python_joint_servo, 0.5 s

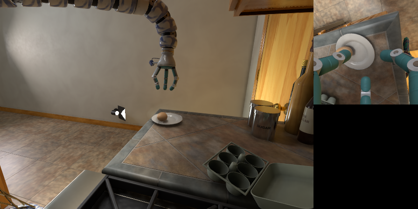R joints 19 32 -10 -2 -7 -32 4, 891 -308 136, -17 -16 -97, 99 -5 -16, 54, tips 0 -35 147, 30 17 147, -30 17 146. Torso joints 726. Camera 482 -1030 318, 43 85 -31, 89 -45 -1
arm.servo_j([0.327, 0.551, -0.177, -0.041, -0.126, -0.551, 0.061])
arm.gripper.move(0.054)
arm.move_thumb(0.000, -0.035, 0.147)
arm.move_index(0.030, 0.017, 0.147)
arm.move_middle(-0.030, 0.017, 0.146)
torso.move(0.726)

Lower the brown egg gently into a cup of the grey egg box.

arm.servo_j([0.313, 0.558, -0.116, -0.076, -0.138, -0.528, 0.377])
arm.move_middle(-0.031, 0.018, 0.147)
